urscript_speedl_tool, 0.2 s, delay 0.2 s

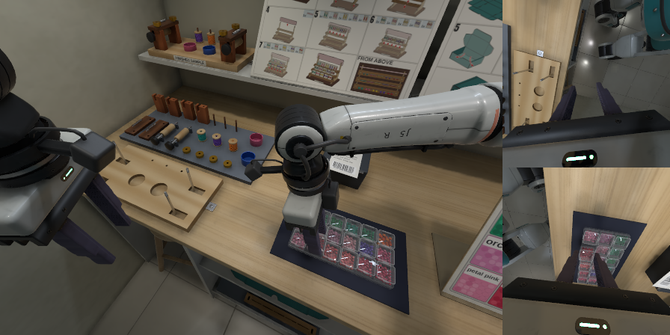R 137 421 198, 29 95 -12, 40 0 92, 38. L -219 320 152, 0 100 0, -1 0 -100, 51. Base. Camera 482, 0 72 69, 100 0 0

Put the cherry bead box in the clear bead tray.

speedl(in_tool([0.005, -0.001, 0.016, 0.00, 0.00, 0.00]), a=5) # right
rq_move(192) # right
speedl(in_tool([0.000, 0.000, 0.000, 0.00, 0.00, 0.00]), a=5) # left
rq_move(154) # left
set_base([0.000, 0.000, 0.00])
